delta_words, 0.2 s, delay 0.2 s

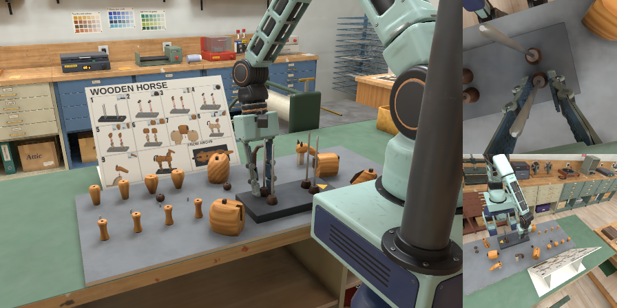R 72 424 855, 10 97 -24, -91 0 -40, 27. Base. Camera 479, -1 37 93, 100 2 0

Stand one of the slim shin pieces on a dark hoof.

R right 0 open 12 B500500500
